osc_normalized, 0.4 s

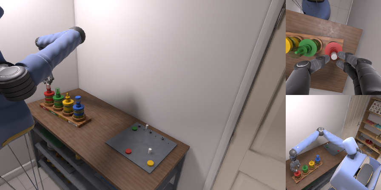R 633 344 261, -3 3 -100, 1 100 3, 21, tips 0 -22 177, 15 21 178, -15 21 178. Base. Camera -346 -1066 951, 82 38 -44, 46 -88 10

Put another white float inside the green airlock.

[0.055, -0.210, 0.143, 0.000, 0.000, 0.000, 0.63, 0.000, -0.026, 0.000, 0.000, 0.018, 0.004, 0.000, 0.023, -0.001, 0.000, 0.000, -0.001]
